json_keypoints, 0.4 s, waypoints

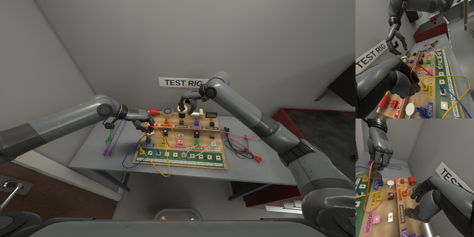R 571 -45 203, -13 15 -98, 63 77 4, 27, tips 17 25 124, 25 68 125, 6 68 124, -13 40 67. L 468 146 172, -12 -19 -97, -45 89 -12, 2, tips 17 -40 123, 25 -60 125, 6 -57 125, -14 -43 57. Base. Head 0 49. Camera 128 0 643, 66 0 -75, 0 -100 0
{"right": {"points": [585.7, -62.6, 321.1, 555.9, -62.6, 202.5, 585.5, -26.4, 204.3], "thumb": [16.7, 24.9, 123.6], "index": [25.4, 68.2, 124.6], "middle": [5.6, 68.2, 124.2], "ring": [-13.1, 40.0, 66.6]}, "left": {"points": [481.5, 168.8, 288.6, 462.5, 155.8, 170.3, 472.5, 136.1, 173.0], "thumb": [16.7, -39.8, 123.1], "index": [24.7, -60.2, 124.7], "middle": [5.6, -56.8, 124.8], "ring": [-13.5, -42.6, 56.5]}, "base": [0.0, 0.0, 0.000], "head": [0.000, 0.849]}

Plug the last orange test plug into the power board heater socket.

{"right": {"points": [575.5, -75.8, 321.5, 540.7, -78.0, 204.3, 570.4, -41.7, 204.2], "thumb": [16.8, 25.0, 123.6], "index": [26.0, 69.0, 124.6], "middle": [5.6, 68.2, 124.1], "ring": [-13.3, 40.1, 65.9]}, "left": {"points": [428.6, 184.0, 232.1, 410.9, 164.6, 114.5, 421.4, 147.8, 117.5], "thumb": [19.7, -61.4, 114.1], "index": [23.7, -47.9, 120.5], "middle": [5.6, -44.9, 118.8], "ring": [-13.4, -42.4, 56.1]}}
